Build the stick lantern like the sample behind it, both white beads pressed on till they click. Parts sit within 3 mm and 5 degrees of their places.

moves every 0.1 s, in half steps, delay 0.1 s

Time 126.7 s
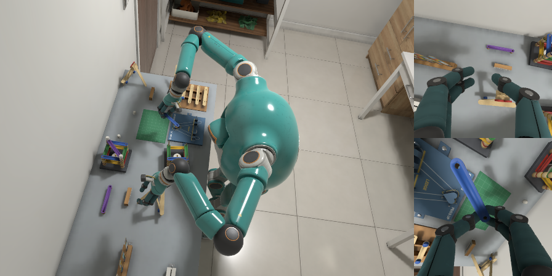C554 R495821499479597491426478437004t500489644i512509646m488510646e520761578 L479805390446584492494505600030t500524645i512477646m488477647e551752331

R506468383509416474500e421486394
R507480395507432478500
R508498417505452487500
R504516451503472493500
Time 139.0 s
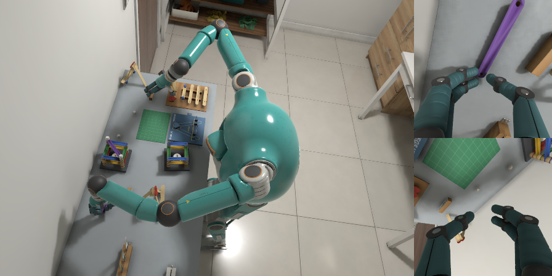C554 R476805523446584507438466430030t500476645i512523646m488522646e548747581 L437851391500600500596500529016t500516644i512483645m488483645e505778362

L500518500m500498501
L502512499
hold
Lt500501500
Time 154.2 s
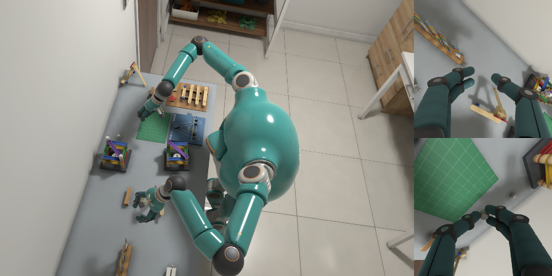C554 R473830501453588497437464431008t500487646i512512647m488513647e528766571 L477805373446584492452477585029t500524645i512477646m488477646e550748315

R582464411486496505500e476502480
R580466412491498480500e451492458
R581466414494498463500e439486440
R584468414498498455500
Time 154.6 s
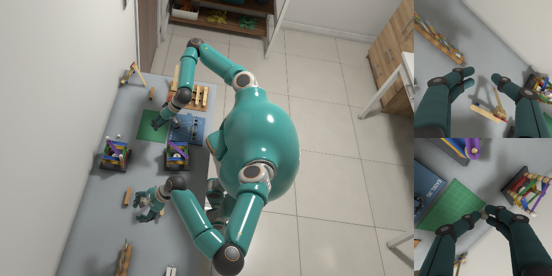C554 R491823482460591490435464433008t500487646i512512647m488513647e520765563 L477805373446584492452477585029t500524645i512477646m488477646e550748315

R587468415504498453500
R587470415510498454500
R586472418511500460500
R588472419511500470500 L500500500
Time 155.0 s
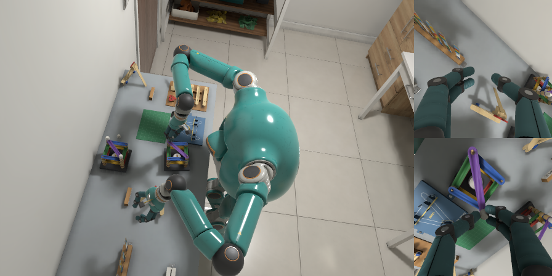C554 R510816465491599496428490431008t500487646i512512647m488513647e505763542 L477805373446584492452477585029t500524645i512477646m488477646e549748315

R577484429509500481500
R561502445505500489500
R539516465
R519524485
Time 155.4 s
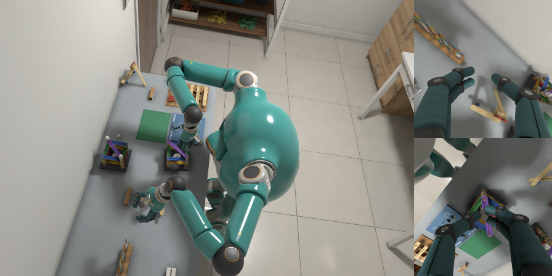C554 R524816454500600500428500431008t500487646i512512647m488513647e499763524 L477805373446584492452477585029t500524645i512477646m488477646e549748315

R507520495500500500500
R502510499
hold
hold
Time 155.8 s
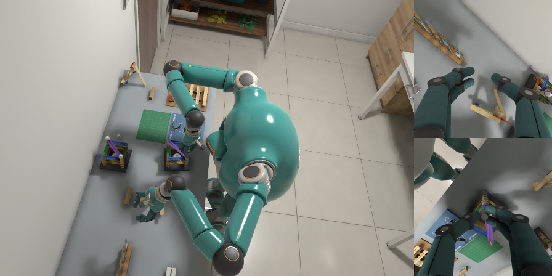C554 R525818453500600500428500431008t500487646i512512647m488513647e499765523 L477805373446584492452477585029t500524645i512477646m488477646e550748315

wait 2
R499504498500500503500
R499510498
R499512498501500504500
R499512498499500506500
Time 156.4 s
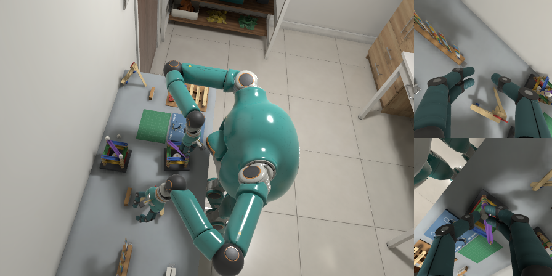C554 R524820453498600500428499431008t500487646i512512647m488513647e499766523 L477805373446584492452477585029t500524645i512477646m488477646e550748315

R499510496500500507500
R500510497
R499510498500500503500
R498512501
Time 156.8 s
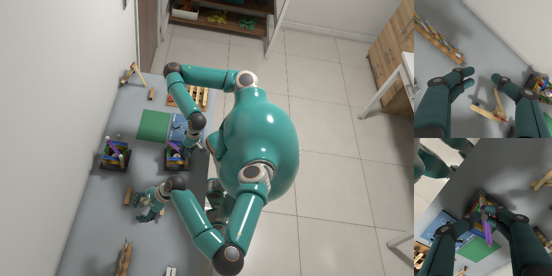C554 R524822452494600500428496431008t500487646i512512647m488513647e499767521 L477805373446584492452477585029t500524645i512477646m488477646e550748315

R498510501
R497508502
R497508502
R497508502
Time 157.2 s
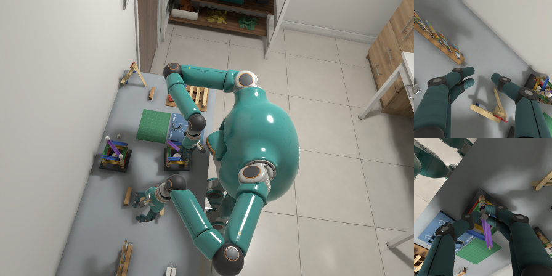C554 R524824452494600500428495431008t500487646i512511647m488513647e499768522 L477805373446584492452477585029t500524645i512477646m488477646e550748315

R500500500
hold
R500500500
hold
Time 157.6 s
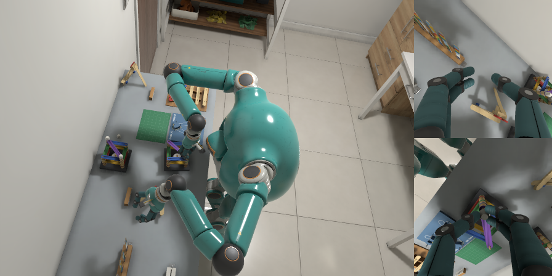C554 R524824452494600500428495431008t500487646i512511647m488513647e499768522 L477805373446584492452477585029t500524645i512477646m488477646e549748315

hold
hold
R498490501
R500478500
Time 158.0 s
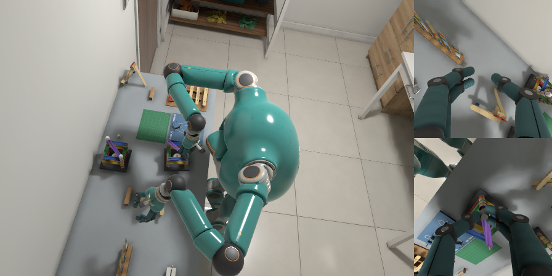C554 R524824453494600500428495431008t500487646i512511647m488513647e499768522 L477805373446584492452477585029t500524645i512477646m488477646e550748315

R500476500
R500482500
R500490500
R500496500
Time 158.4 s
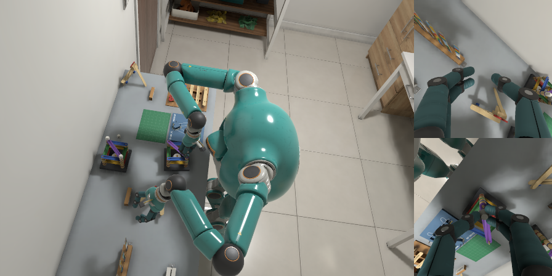C554 R524819453494600500428495431008t500487646i512511647m488513647e499765522 L477805373446584492452477585029t500524645i512477646m488477646e550748315

hold
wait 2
R500502500
R502506499501500502500
R503510498
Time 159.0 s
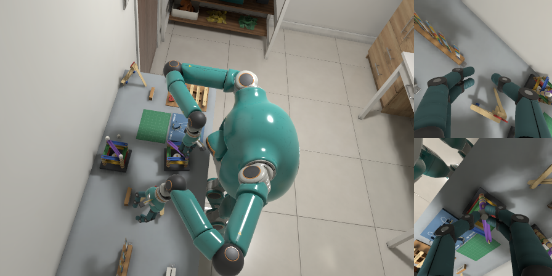C554 R524820453493600500428495431008t500487646i512511647m488513647e499765522 L477805373446584492452477585029t500524645i512477646m488477646e550748315

R505512497501500502500
R503512498
R503512500
R500510500
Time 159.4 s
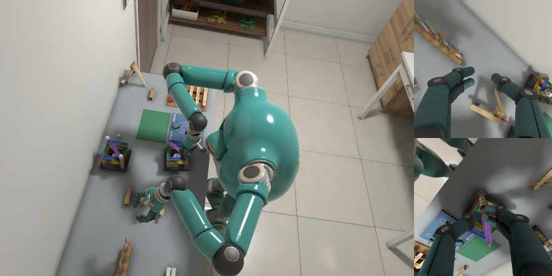C554 R524822452493600501428495431008t500487646i512511647m488513647e499767521 L477805373446584492452477585029t500524645i512477646m488477646e550748315

R498510501
R497508502
R496508505
R498508504
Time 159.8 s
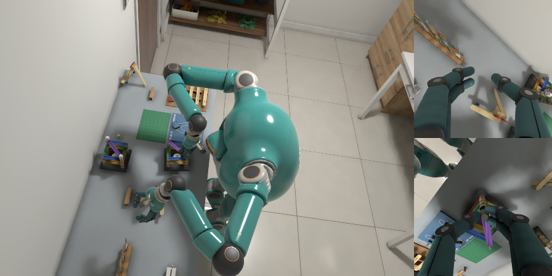C554 R524824453493600500428495431008t500487646i512511647m488513647e499768522 L477805373446584492452477585029t500524645i512477646m488477646e550748315

R500506500
R500508500
R500508500
R500506500
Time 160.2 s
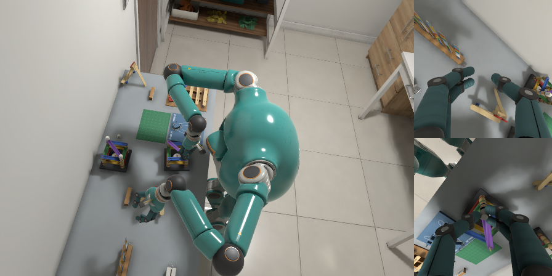C554 R524825452493600500428495431008t500487646i512511647m488513647e499769522 L477805373446584492452477585029t500524645i512477646m488477646e550748315

hold
hold
R498500501
hold
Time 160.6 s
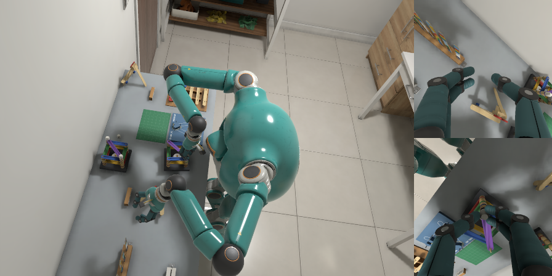C554 R524826452493600500428495431008t500487646i512511647m488513647e499769522 L477805373446584492452477585029t500524645i512477646m488477646e550748315

Rt500515493i500490496m500489496
Rt500526485i500481491m500480491
R498504501t500534477i500473485m500472485
R498508501
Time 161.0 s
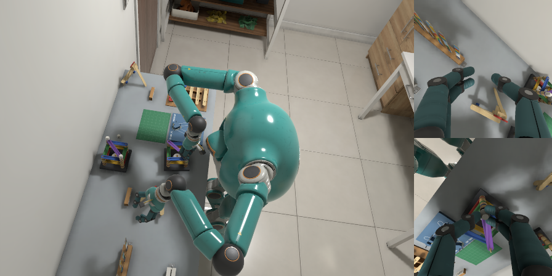C554 R524826453493600500428495431005t500490644i512511646m488511646e499769522 L477805373446584492452477585029t500524645i512477646m488477646e550748315

R498512501501500502500t500532479
R498514501i500473486
R498518501t500531480
R497520502
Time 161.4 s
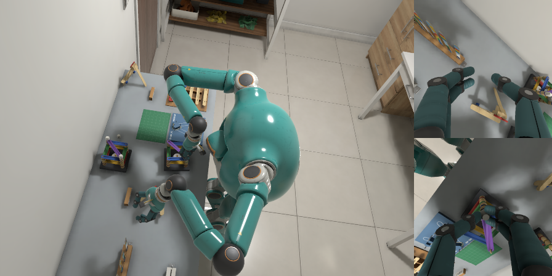C554 R524827452492600500428494431004t500490644i512510646m488511646e499770521 L477805373446584492452477585029t500524645i512477646m488477646e550748315

R497524502502500499500
R498500501
hold
R497502500500500500500
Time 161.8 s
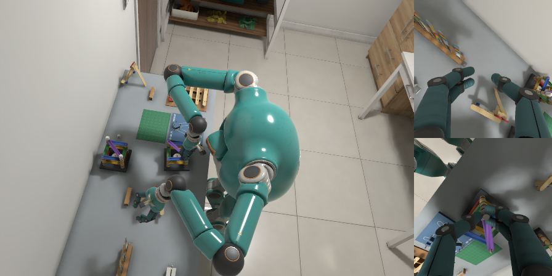C554 R524827452493600501428495431004t500490644i512510646m488511646e499770521 L477806373446584492452477585029t500524645i512477646m488477646e549748315

hold
hold
hold
R496498501
R496494501
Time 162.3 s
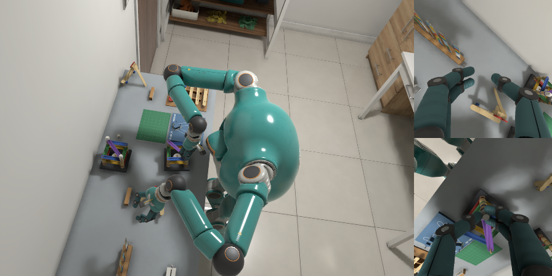C554 R524826452492600500428495431004t500490644i512510646m488511646e499770521 L477805373446584492452477585029t500524645i512477646m488477646e550748315

hold
R498496501
hold
hold
hold
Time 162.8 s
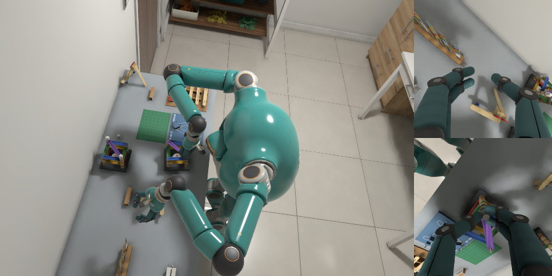C554 R524826453492600500428495431004t500490644i512510646m488511646e499769522 L477805373446584492452477585029t500524645i512477646m488477646e550748315

R500500500t500517492i500486494m500486494
Rt500499500i500499500m500499500
Rt500499500i500501500m500501500
R500498500t500498500i500502500m500503500
R500496500t500498499i500504499m500504499
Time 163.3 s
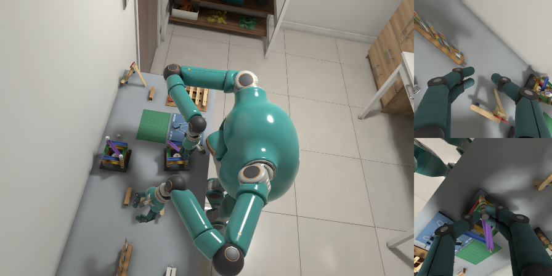C554 R524826453492600500428495431009t500487645i512512647m488513647e499769521 L477805373446584492452477585029t500524645i512477646m488477646e550748315

R498494501t500493499i500508499m500508499
R500482500t500489500i500510500m500509500
R498468501t500492501i500508500
R485456506i500504500
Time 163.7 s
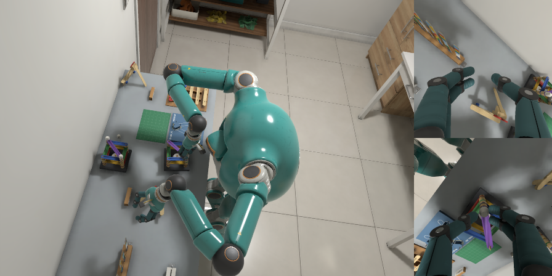C554 R524823453492600501428495431026t500478644i512521646m488521646e499766521 L477805373446584492452477585029t500524645i512477646m488477646e550748315

R466456511i500501500
R432476525495500503500
R404498538491500511500
R390514548484498526500
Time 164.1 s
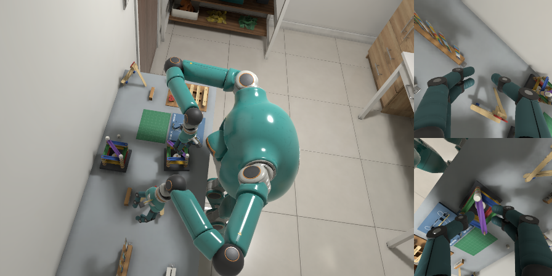C554 R513816456490599498428492431030t500476645i512523646m488523646e501763532 L477805373446584492452477585029t500524645i512477646m488477646e550748315

R386520550478498542500
R386524550477500555500
R386524550483500556500
R387524548495500538500
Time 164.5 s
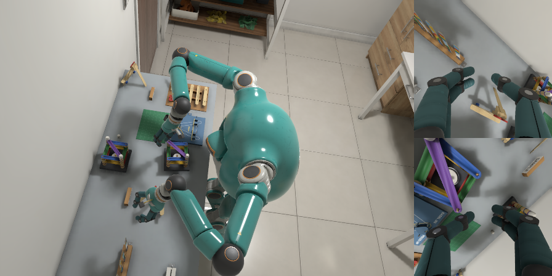C554 R488820466460590484436460435030t500476645i512523646m488523646e511768552 L477805373446584492452477585029t500524645i512477646m488477646e550748315

R385526549505502514500e516500523
R385526549512502486500e495484493
R387524548518502466500e477480467
R404522540516502460500
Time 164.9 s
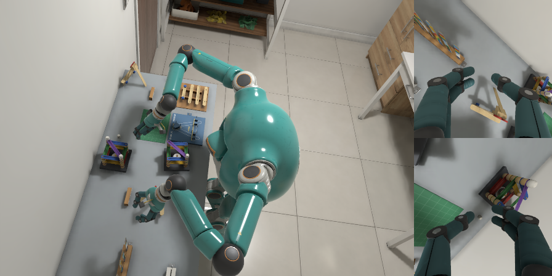C554 R463826476458590489436462433030t500476645i512523646m488523646e511766552 L477805373446584492452477585029t500524645i512477646m488477646e550748315

R423524537511502460500
R430522537510502461500
R436528535508500465500
R440538532505500472500
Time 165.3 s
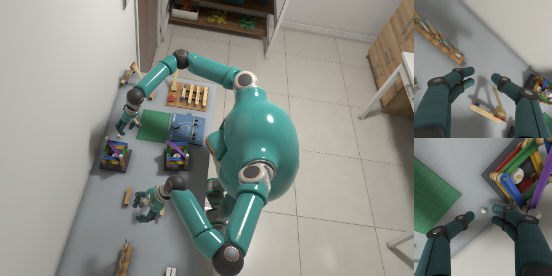C554 R446831484487599498428489431030t500476645i512523646m488523646e504767539 L477805373446584492452477585029t500524645i512477646m488477646e550748315

R450544530505500479500
R469540519502500489500
R487532509
R498516504
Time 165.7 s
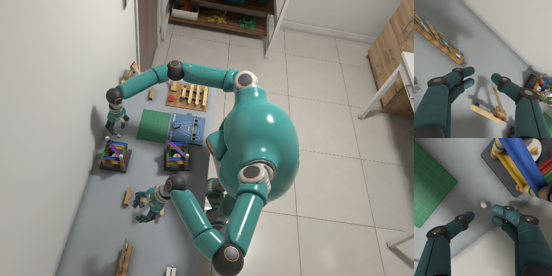C554 R438840488501600500428500431030t500476645i512523646m488523646e501772528 L477805373446584492452477585029t500524645i512477646m488477646e550748315

hold
hold
R500502500502500499500
hold
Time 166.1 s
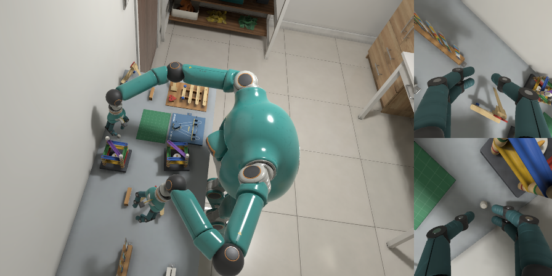C554 R438841489500600500428500431030t500476645i512523646m488523646e501772528 L477805373446584492452477585029t500524645i512477646m488477646e550748315

hold
hold
R498504501
R500512500t500508498i500494499m500493499
R503522500t500502500i500497500m500497500
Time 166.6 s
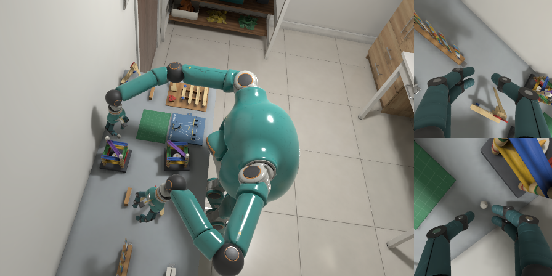C554 R438842489500600500428501431030t500476645i512523646m488523646e501773527 L477805373446584492452477585029t500524645i512477646m488477646e550748315

R503528500t500509497i500493498m500492498
R503530500500500503500t500519492i500485495m500485494
R502530499t500503500i500498500m500497500
R500528500500500500500t500491504i500505503m500507503
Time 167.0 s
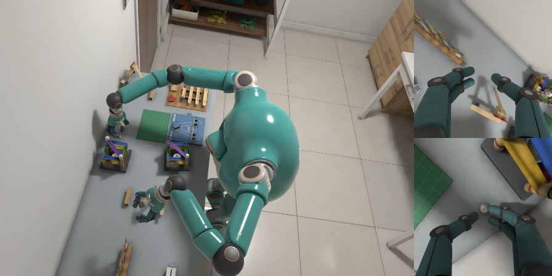C554 R439848489499600500428500431003t500491640i512512643m488511643e502776528 L477805373446584492452477585029t500524645i512477646m488477646e550748315

R500524500
R500516500m500506501
R498510501i500502500m500502500
hold
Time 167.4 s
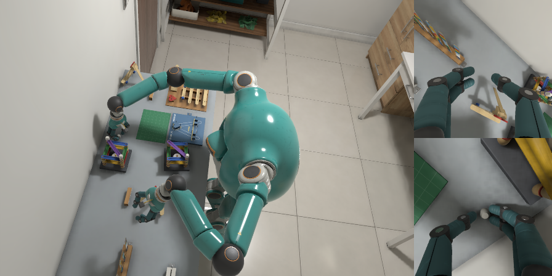C554 R439852489500600500428500431023t500479645i512519647m488520647e502778526 L477805373446584492452477585029t500524645i512477646m488477646e550748315

R500502500
hold
hold
R502500499t500504500i500496500m500496500
R503500498t500505500i500495500m500495500
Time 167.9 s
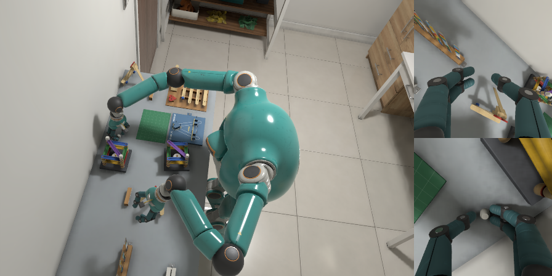C554 R439853488500600500428500431022t500480645i512519647m488519647e502779526 L477805373446584492452477585029t500524645i512477646m488477646e550748315

Rt500505500i500495500m500495500
Rt500505500i500495500m500495500
Rt500505500i500495500m500495500
Rt500505500i500495500m500495500
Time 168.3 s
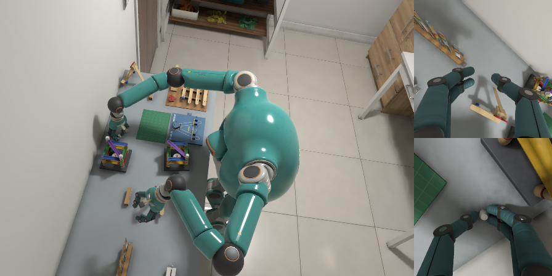C554 R439853488500600500428500431010t500486646i512513647m488513647e502779526 L477805373446584492452477585029t500524645i512477646m488477646e550748315

Rt500501500i500499500m500499500
Rt500504498i500498499m500497499
Rt500506497i500496498m500495498
hold
Rt500506498i500495498m500494498
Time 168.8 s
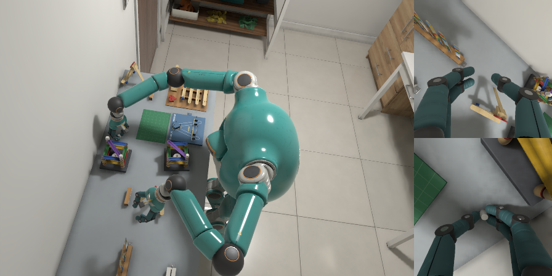C554 R439853488500600500428500431009t500487645i512512647m488513647e502779526 L477805373446584492452477585029t500524645i512477646m488477646e550748315

hold
R500498500
R502484499
R505466497e500474517
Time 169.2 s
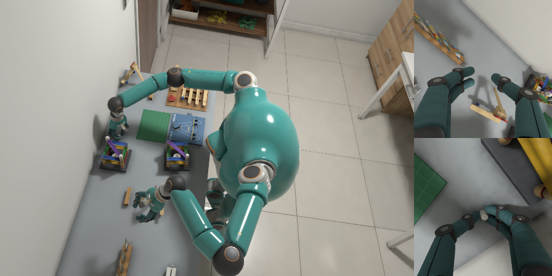C554 R439852488500600500428500431009t500487646i512512646m488513647e502778527 L477805373446584492452477585029t500524645i512477646m488477646e550748315

R526448492497502507500e506464547
R548440486498504514500
R562442484498506521500
R566460483494506526500
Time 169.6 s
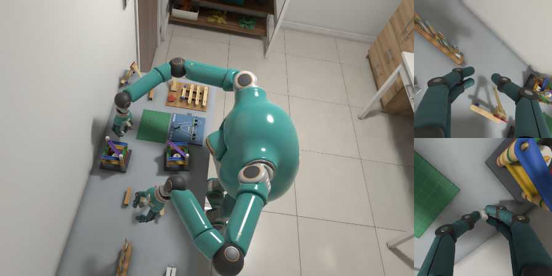C554 R448840486490599499426492433009t500487646i512512646m488513647e505770540 L477805373446584492452477585029t500524645i512477646m488477646e550748315

R568466482491504533500
R574464480490506534500
R591454473487508534500
R608448466486510522500
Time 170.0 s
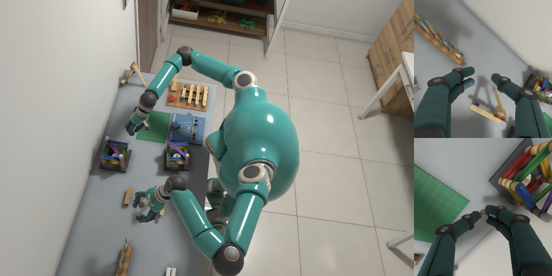C554 R463831482465593492428468438009t500487646i512512646m488513647e513767555 L477805373446584492452477585029t500524645i512477646m488477646e550748315

R611444464491510491500
R607442464501512463500e481460477
R601442463508510445500e465456454
R597448464511508446500e465466446
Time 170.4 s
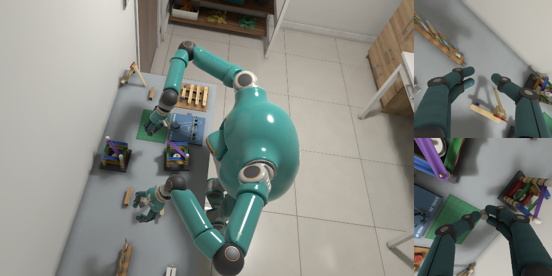C554 R487819475481598494419481445009t500487646i512512646m488513647e511760553 L477805373446584492452477585029t500524645i512477646m488477646e550748315

R583470471509506460500e473484458
R561488479505504479500
R536512489503502490500
R515518494
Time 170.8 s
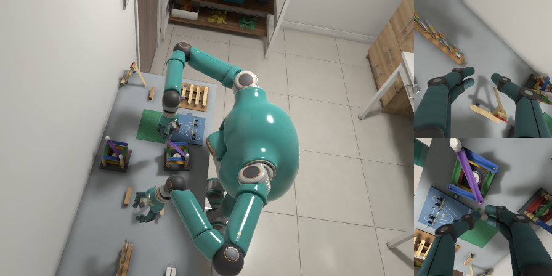C554 R500816472499600500415499447009t500487646i512512646m488513647e507759547 L477805373446584492452477585029t500524645i512477646m488477646e549748315

R503516498500500497500
hold
R500500500
hold
